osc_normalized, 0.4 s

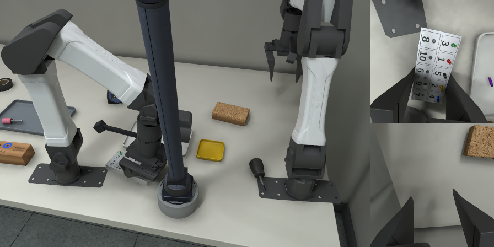R 397 -295 122, -1 1 -100, 1 100 1, 75. L 88 128 20, 3 12 -99, 93 -38 -1, 60. Camera -465 -58 647, 76 7 -64, 8 -100 0

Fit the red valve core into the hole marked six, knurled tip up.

[0.000, 0.000, 0.000, 0.000, 0.000, 0.000, -1.00, 0.005, -0.007, 0.000, 0.000, 0.000, 0.000, -0.99]
